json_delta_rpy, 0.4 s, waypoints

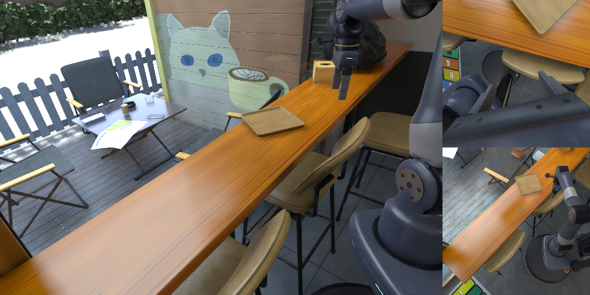R 93 -384 188, 4 5 -100, -25 -97 -6, 93. Camera 489 386 509, -2 -85 -53, -99 7 -8

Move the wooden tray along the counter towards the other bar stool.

{"arm": {"position": {"x": 24.1, "y": -73.4, "z": -21.9}, "rotation": {"roll": 3.8, "pitch": -2.2, "yaw": -20.3}, "grip": 0.57}}
